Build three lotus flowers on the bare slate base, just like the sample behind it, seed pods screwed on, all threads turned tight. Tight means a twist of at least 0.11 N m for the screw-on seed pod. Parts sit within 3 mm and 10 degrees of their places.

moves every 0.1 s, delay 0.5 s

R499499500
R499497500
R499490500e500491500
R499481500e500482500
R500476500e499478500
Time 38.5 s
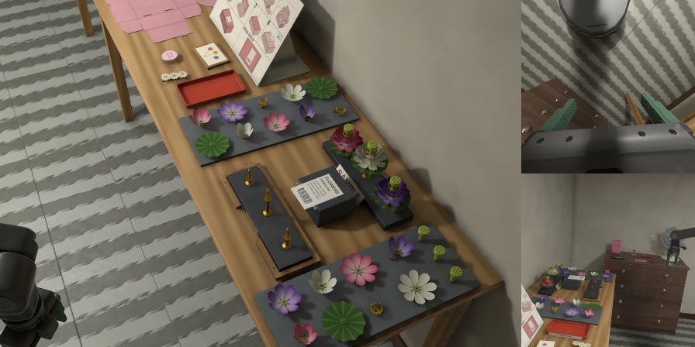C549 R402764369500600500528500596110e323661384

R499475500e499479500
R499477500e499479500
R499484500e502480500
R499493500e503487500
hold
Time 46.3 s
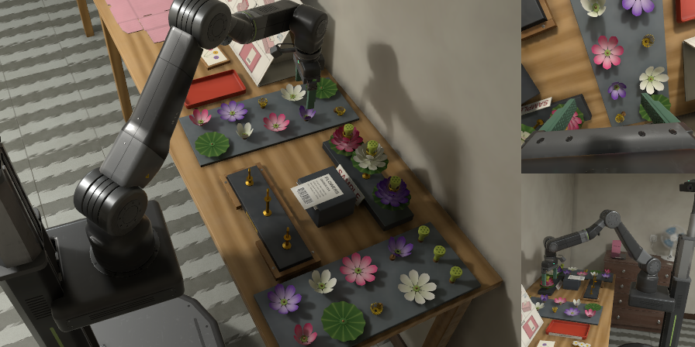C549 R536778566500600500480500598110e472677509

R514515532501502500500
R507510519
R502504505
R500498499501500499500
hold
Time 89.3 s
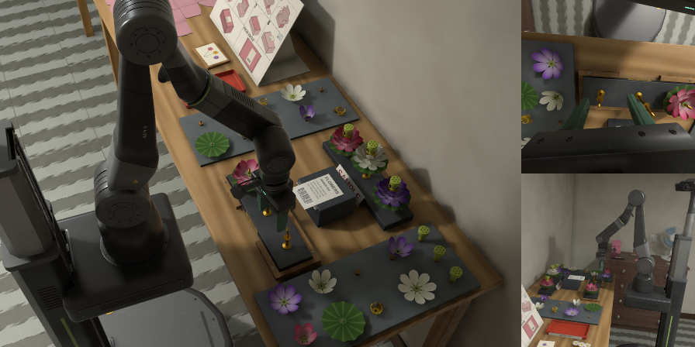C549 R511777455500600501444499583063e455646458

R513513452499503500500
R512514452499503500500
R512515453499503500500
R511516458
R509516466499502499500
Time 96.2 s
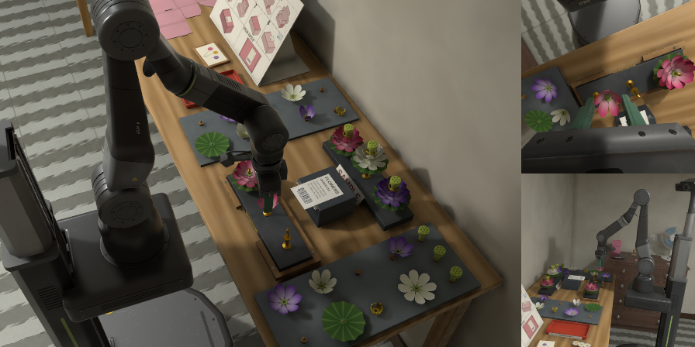C549 R506772466500600500485500599046e446644459

R489517542501505501500
R492522532501504501500
R496521519501503500500
R498516508
R499509502
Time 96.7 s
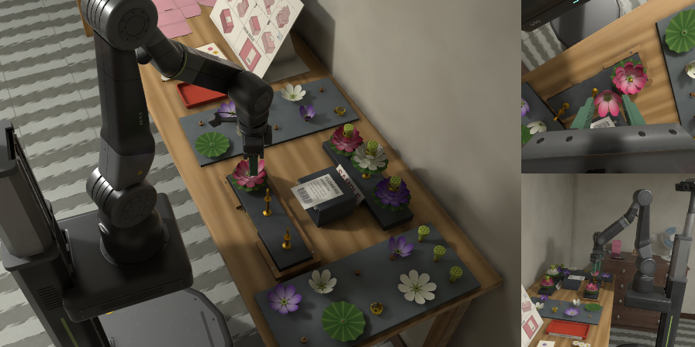C549 R499772494501600499496501600046e443644465

R500503500
R500500499500500500500
hold
hold
R500501500
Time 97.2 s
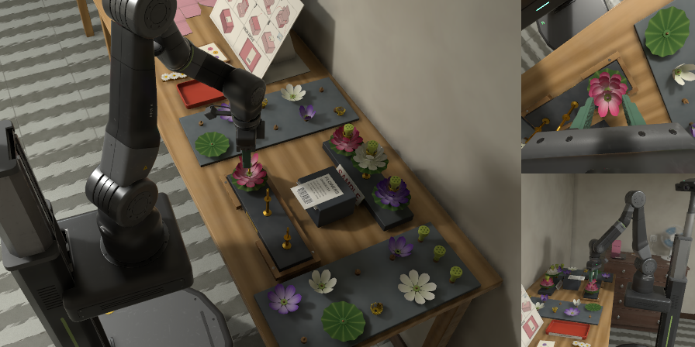C549 R495782506500600500502500600046e450647478

R500504500
R500506500
R499506499
R499504499
R500502499
hold
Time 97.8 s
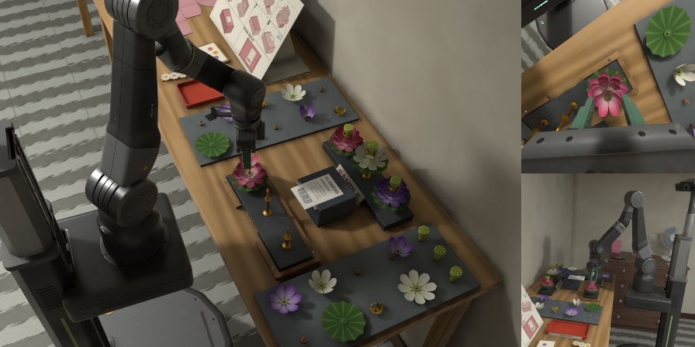C549 R495782506500600500502500600046e450648479

hold
hold
hold
hold
R500500499
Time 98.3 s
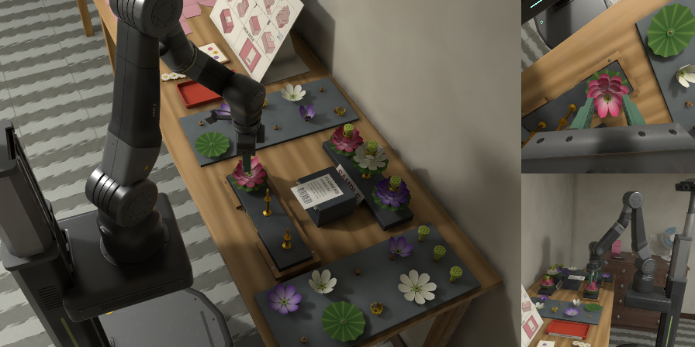C549 R495785506500600500502500600046e452648481

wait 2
R500500499
R500504499
R499508499
R499508499
R500507499500500500514
hold
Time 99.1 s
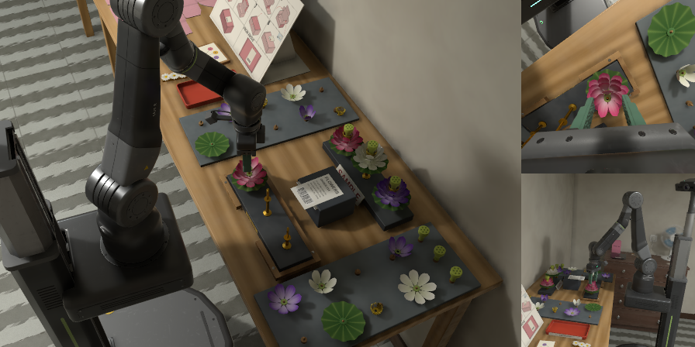C549 R496785506500600500502500600046e452648481

hold
hold
hold
hold
hold
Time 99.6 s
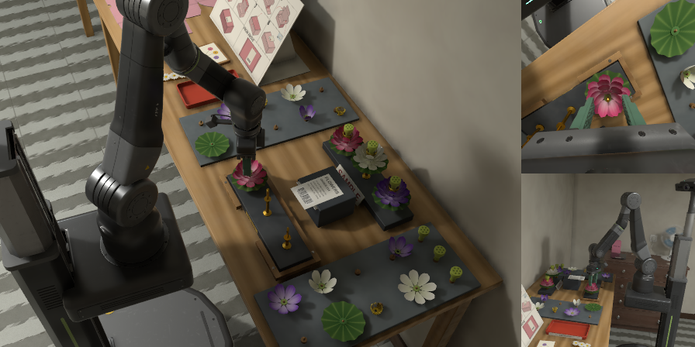C549 R496789505500600500502500600046e455650483

hold
R500492501
R500485505500499500481
R502485518500497500500
R504490533500495500500
R506495545500493500500
R507499551500492500500
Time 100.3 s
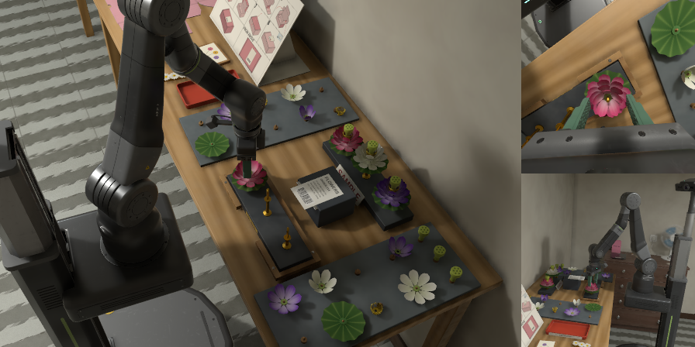C549 R496789505500600500502500600060e455650483

R508501553500492500500
R508503552501492500500
R507504551501492500500
R507505552501492500500
R507507552500492500500
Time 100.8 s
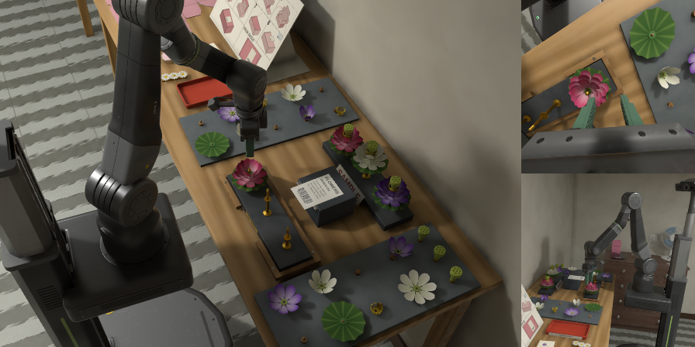C549 R497783519500600500495500600041e453650486

R507508551500492500500
R507510550501492500500
R507511549501492500500
R506513545501493500500
R505513538501494500500
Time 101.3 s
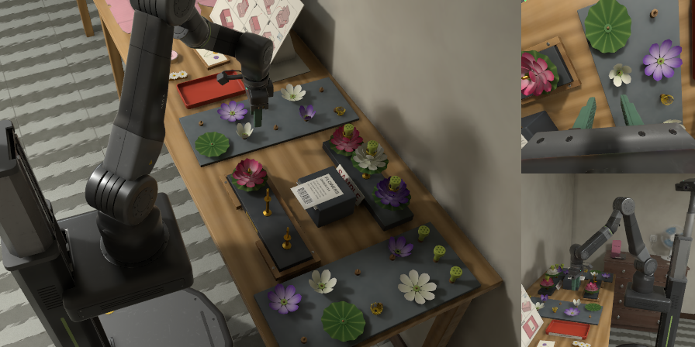C549 R501785548500600500479500598041e457659503

R504512525501496500500
R502510513501498500500
R500506504
hold
hold
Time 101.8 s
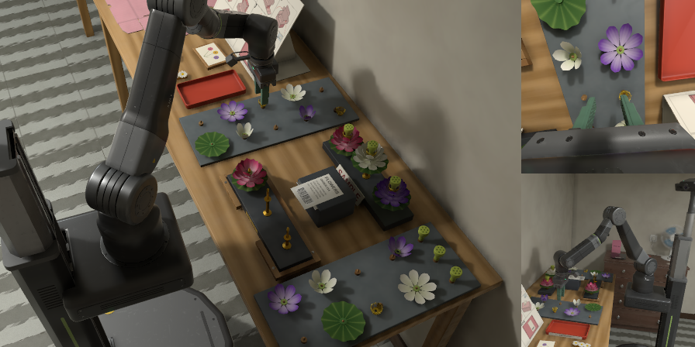C549 R505791576500600499465501594041e461673521

hold
hold
hold
hold
hold
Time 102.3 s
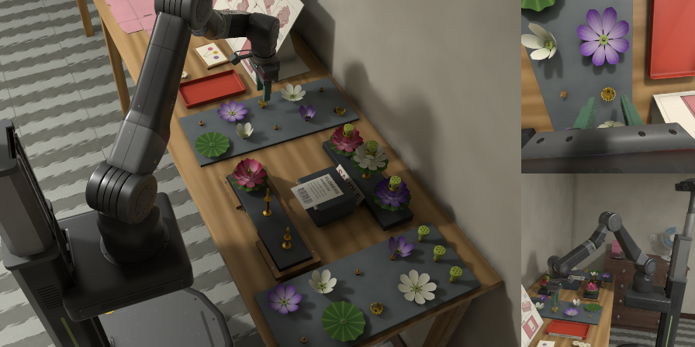C549 R506796584500600500461500592041e462679527

R499503499
R499509499500499500500
R499512499
R499512499
R499510499
R500507499
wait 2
R499499498500500500482
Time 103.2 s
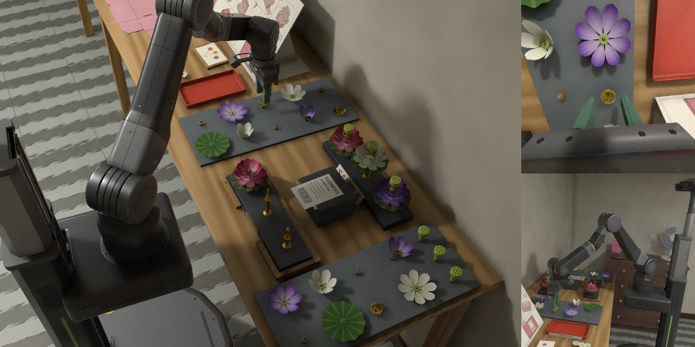C549 R506799584500600500461500592041e463681528

hold
hold
hold
hold
hold
hold
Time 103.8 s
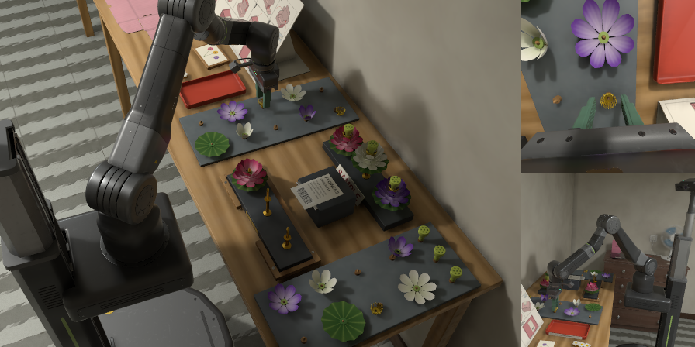C549 R506803584500600500461500592041e463683529

hold
R500492499
R499483497
R498475486
R496472473500502500500
R495474462
R494479456500502500500
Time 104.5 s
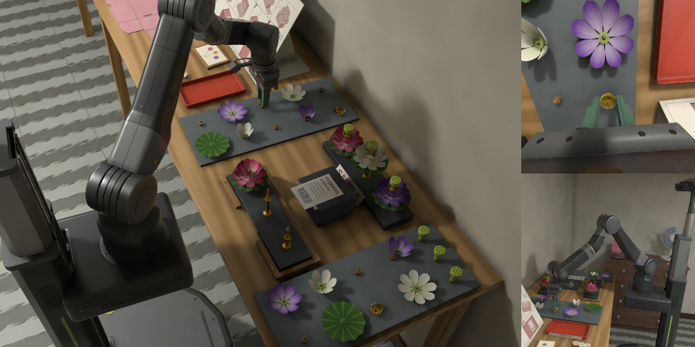C549 R506803584500600500461500592026e463683529

R494483453500502500500
R493484451500502500500
R493486450500503500500
R493488450
R493490450499502500500
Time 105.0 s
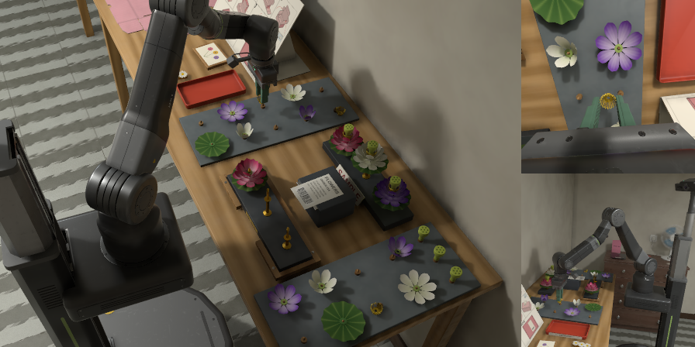C549 R505791573500600500462500593026e460671519

R494491450499502500500
R493493450499502500500
R493494449500503500500
R493496449500503500500
R494498451
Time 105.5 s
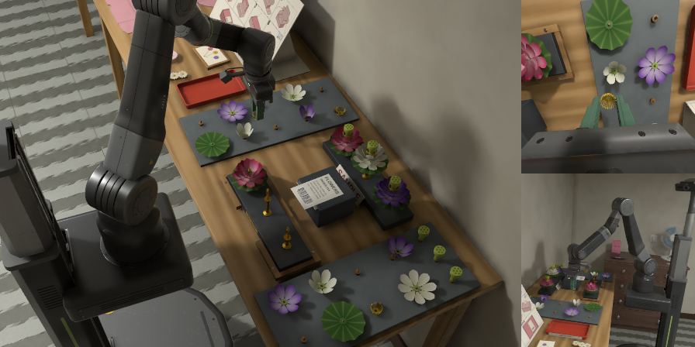C549 R502784550500600501466499594026e456658501

R495502458499502500500
R495506466
R497510480
R499511492
R500507499
